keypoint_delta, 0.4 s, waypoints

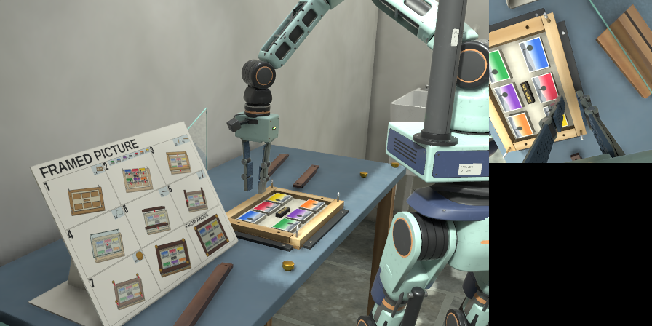R 37 452 1311, 0 100 0, -87 0 50, 27. Base. Camera 516, 1 29 96, 100 -2 0

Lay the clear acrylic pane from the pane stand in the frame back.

R525393611501501506497500497 B500500500
